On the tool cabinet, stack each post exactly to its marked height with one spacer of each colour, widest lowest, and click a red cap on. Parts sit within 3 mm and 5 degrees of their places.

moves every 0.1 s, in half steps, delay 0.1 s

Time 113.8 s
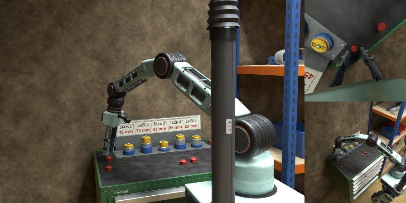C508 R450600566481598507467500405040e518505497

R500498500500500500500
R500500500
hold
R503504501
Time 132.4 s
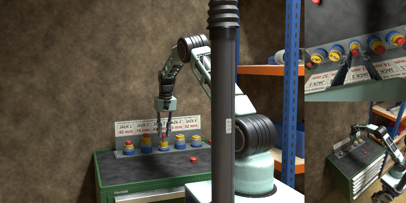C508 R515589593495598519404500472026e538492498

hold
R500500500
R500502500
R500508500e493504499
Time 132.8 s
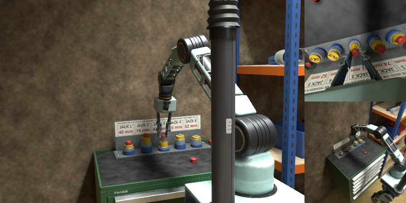C508 R515589593495598519404500472026e538492498

R502516499
R500520500
R501518502
R501520502
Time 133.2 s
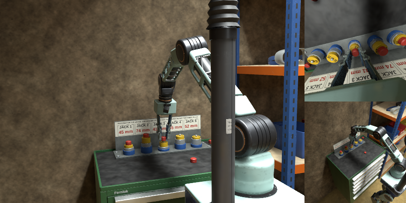C508 R515593593495598519404500472026e536493499

R500524500
R500526500
R500532500
R500534500
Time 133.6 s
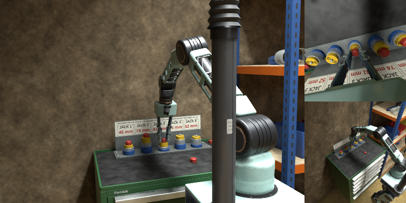C508 R515594593494598521404500472026e536493499

hold
hold
R500516500
R500502500
R500496500
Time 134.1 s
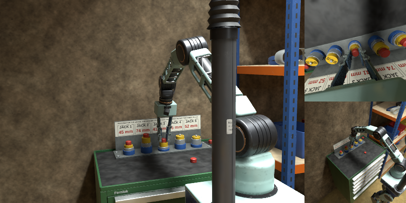C508 R515594593494598520404500472026e537493499

hold
hold
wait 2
R500496500500500500513
hold
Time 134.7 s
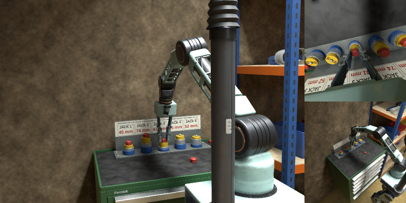C508 R515593593495598519404500472028e537493499

hold
hold
hold
hold
hold
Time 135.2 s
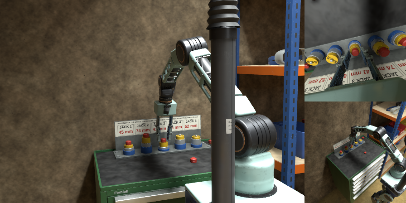C508 R515593593495598519404500472040e537493499

R500500500
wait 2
R503482494
R509464486
R523462463
R537474442500502500500
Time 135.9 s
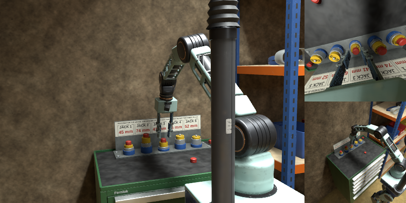C508 R518587587495598519404500472040e539488494

R547490427500504500500
R553506421500504500500
R555520421500504500500
R555524425497506499500
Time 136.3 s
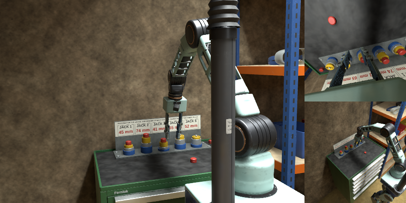C508 R529589570495598520403500475040e545477482

R558526426497506499500
R558526430499506498500
R557530437499506498500
R551532447
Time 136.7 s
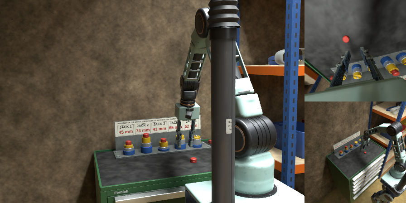C508 R540594557496598520402500479040e551472473

R538532466497502499500
R518526483
R506516494
hold
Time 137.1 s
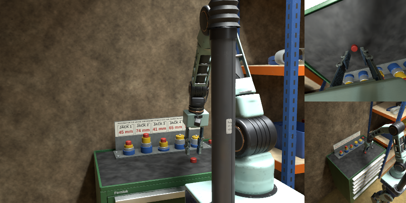C508 R545599552496598520402500480040e553471473

hold
R500516500
R502534499
R502536499
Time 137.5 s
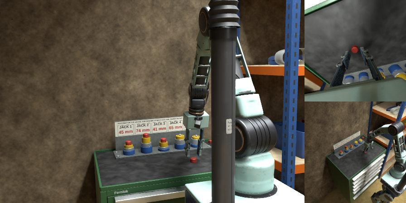C508 R545603552496598519402500480040e552472476

R502524499
R500512500
hold
hold
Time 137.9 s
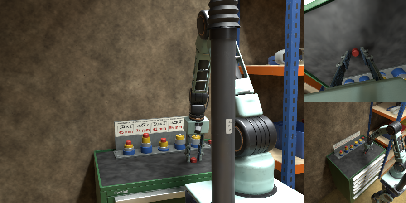C508 R546606552496598519402500480040e551474478

R500500500500502500476
hold
R500500500500500500500
hold
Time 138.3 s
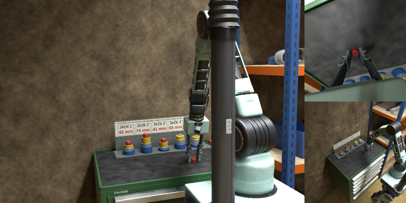C508 R546606552496598519402500481027e551474478

hold
hold
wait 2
R497478511
R494456526
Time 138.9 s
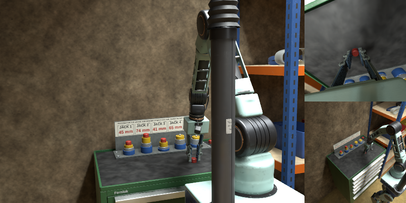C508 R546606552496598519402500481026e551473477

R488444554
R484444579500498500500
R479448595e481524537
R480454597e479530545
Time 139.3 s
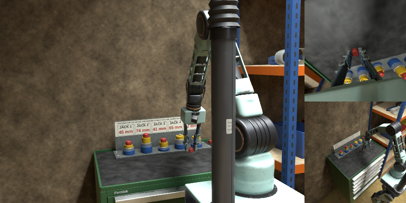C508 R543594565496598519402500480026e549476481

R477454596e483532548
R479454595503498501500e487536552
R480458593
R481466587
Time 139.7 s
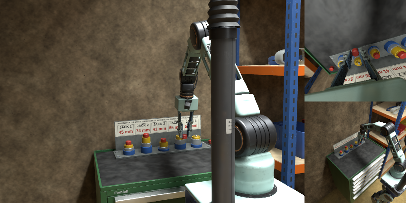C508 R538584586496598519402500479026e546484493

R488488561
R492504536
R495508516
hold
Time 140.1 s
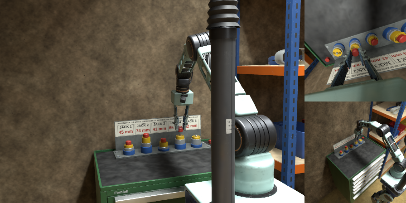C508 R536582598496598519402500479026e545490500

hold
hold
R501508497
R501518497
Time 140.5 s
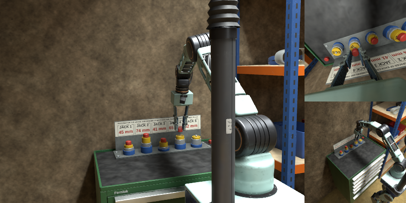C508 R536582598496598520402500479026e545490499

R500520500
R500518500
R500522500
R500526500
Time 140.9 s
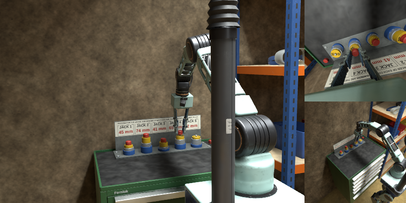C508 R536587598496598520402500479026e545491500

R500526500
R500530500
hold
R500532500
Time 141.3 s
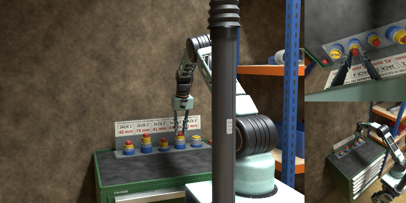C508 R536588598496598521402500479026e545491500

hold
hold
R500516500
R500502500
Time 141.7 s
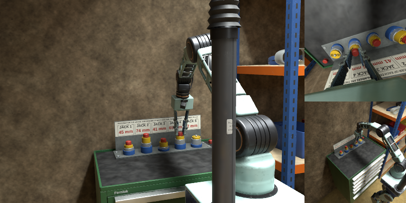C508 R536588598496598521402500479026e545491500

R499498498
R499496498
hold
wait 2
R499496498500500500513
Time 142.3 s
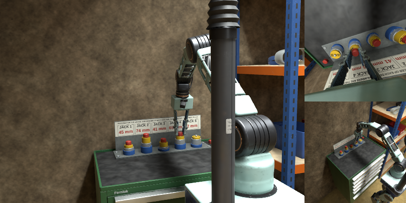C508 R536588598496598520402500479026e545491500

hold
R500496500
hold
hold
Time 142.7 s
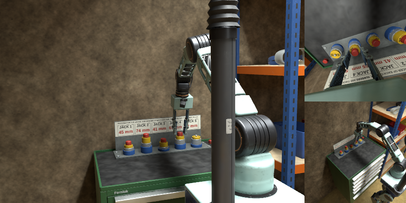C508 R536587598496598520402500479039e545491500

hold
hold
R502480499
R508458498
R528452492
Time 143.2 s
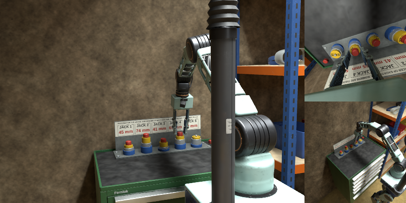C508 R537583598496598520402500479039e546490499

R552464490
R574486494501500502500
R589508505503502501500
R593524520503502501500
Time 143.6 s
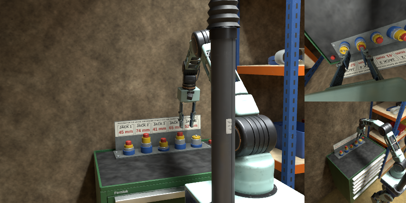C508 R551579597495598521402500479039e552486497

R588530537503502501500
R580532552
R572532561504502500500
R563532571
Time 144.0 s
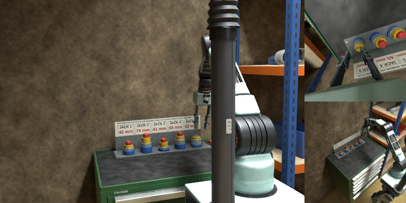C508 R567584605495597522402499480039e561494506

R554532575
R545542571
R535550561503502501500
R521546539
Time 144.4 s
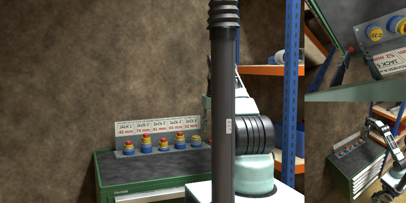C508 R578593620495597523402500481039e568512519

R507532517
R500516504
R498504501502500499500
hold
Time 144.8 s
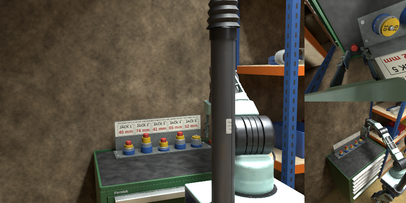C508 R580599623495597524402500481039e569516521

hold
R502518499
R504536498
R502538499
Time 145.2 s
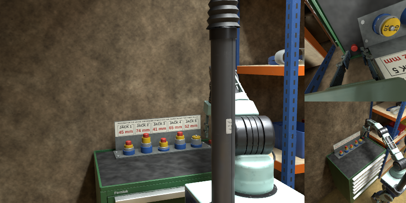C508 R580601623495597524402500481039e569517521

R500528500
R500514500
hold
R500500500
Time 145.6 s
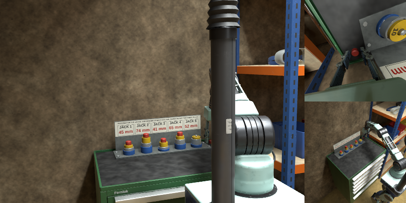C508 R580607623495597524402500481039e569518522

R500500500500500500476
hold
hold
hold
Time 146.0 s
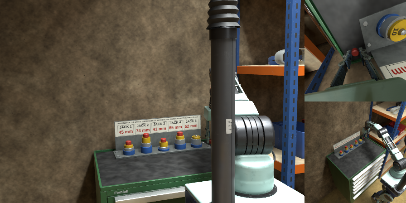C508 R580607623495597524402500481027e569518522

hold
hold
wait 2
R496476497
R490452490
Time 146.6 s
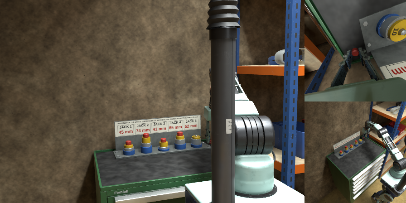C508 R580605623495597524402500481026e569517521

R472434474
R453430459500502500500e460428460
R438434447500504500500
R431446439497504499500
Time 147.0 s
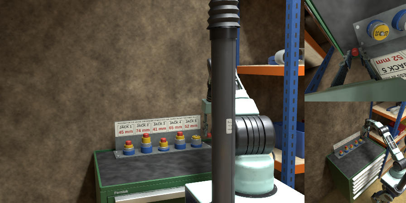C508 R573592617495597525402500482026e561502513

R434460440497504499500
R441472445
R457492462
R475508479
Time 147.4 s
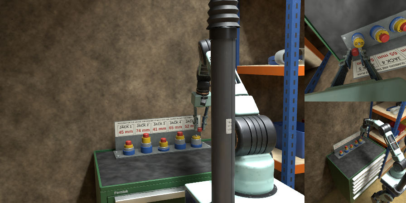C508 R559584605496597525401500484026e554491503

R491510491498502501500
hold
R500500500500500500500
hold
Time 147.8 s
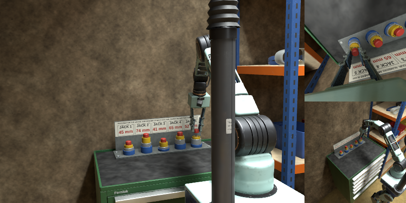C508 R557586603496597524401500485026e554490502

hold
hold
R500508500
R499518503
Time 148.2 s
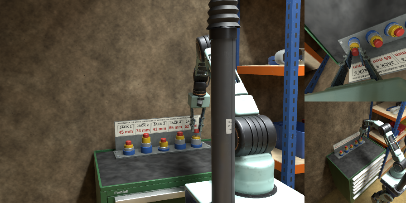C508 R557586603496597524401500485026e554491502

R499522503
R500520500
R500520500
R500524500
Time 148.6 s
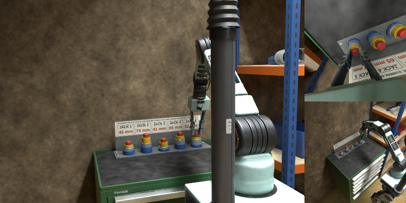C508 R557590603496597525401500485026e553492503

R500534500
R500540500
hold
R498532501
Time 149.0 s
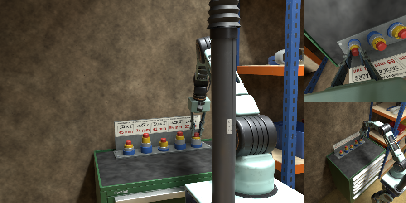C508 R557591603496596526401500485026e554492504

hold
hold
R499516503
R499502503
R498496501
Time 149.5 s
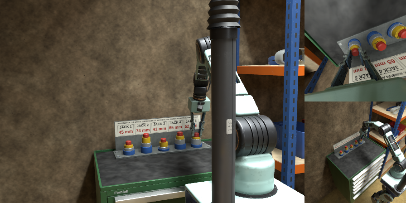C508 R557591603496597524401500485026e554492504

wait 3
R500494500
hold
hold
R500494500500500500513
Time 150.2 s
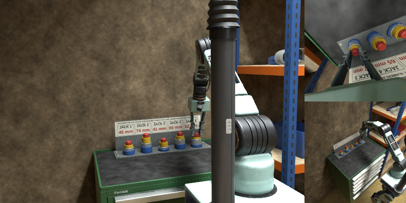C508 R557591603497597524401500485026e553492504

hold
R500496500
hold
hold
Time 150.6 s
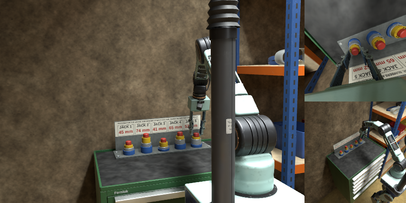C508 R557590603497597524401500485040e553492504

hold
hold
hold
R497478490
R493456479501498502540
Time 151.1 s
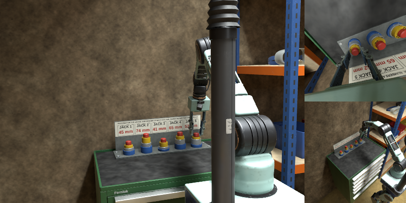C508 R557589603497597524401500485040e553491503

R483444452503496501540
R475448425503494501540
R468454411504494500540
R468458406504492500540
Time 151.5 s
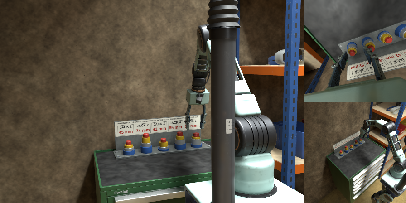C508 R552577589495596527402500481075e553478487

R471464411503492501540
R472468418500494500540
R478476437500496500535
R487486459
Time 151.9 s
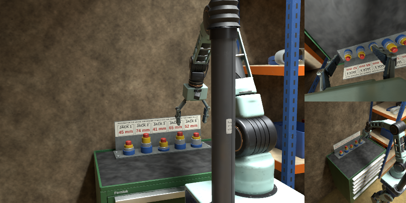C508 R545570570493595530403500477137e556469469

R495494482
hold
hold
hold
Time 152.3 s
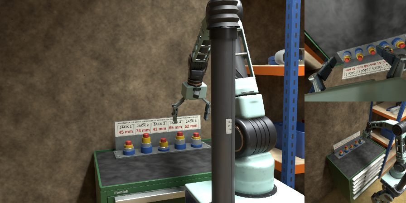C508 R545569569493595529403500477138e556469467

hold
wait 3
R500500500500498500500
hold
hold
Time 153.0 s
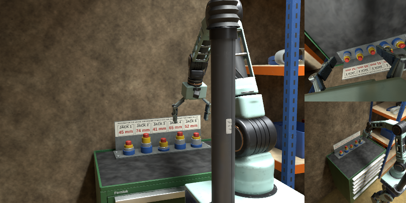C508 R545569569493595529403500476138e556469468

hold
hold
hold
hold
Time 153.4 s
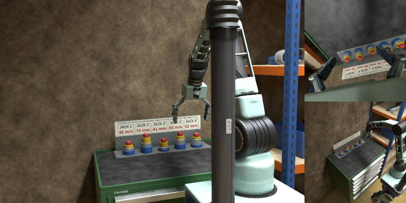C508 R545569569493595529403500476138e556469468

hold
hold
hold
hold
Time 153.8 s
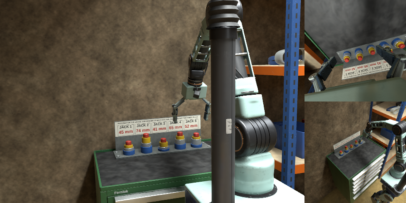C508 R545569569493595529403500476138e556469468

done
